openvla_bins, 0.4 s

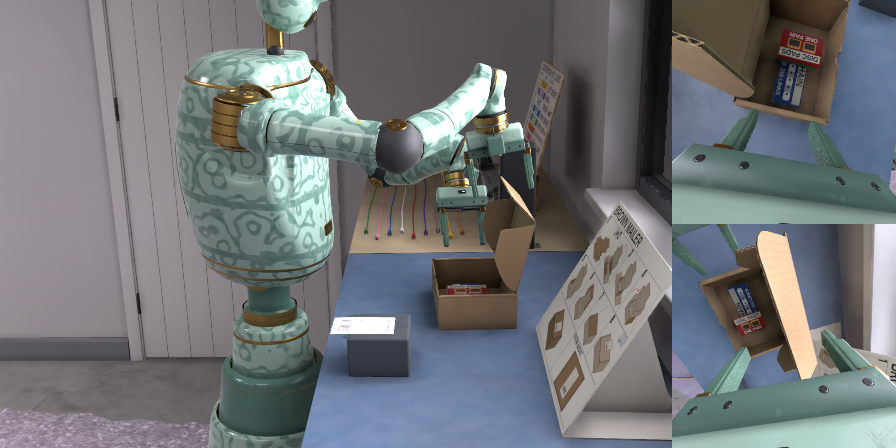R 337 -75 1761, 22 94 28, 97 -17 -19, 99. L 289 37 1960, 4 97 -23, -100 5 5, 70. Base. Camera 702, -4 -96 -28

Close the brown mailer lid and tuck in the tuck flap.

136 130 129 124 115 126 230 128 129 127 128 131 130 162 128 128 128
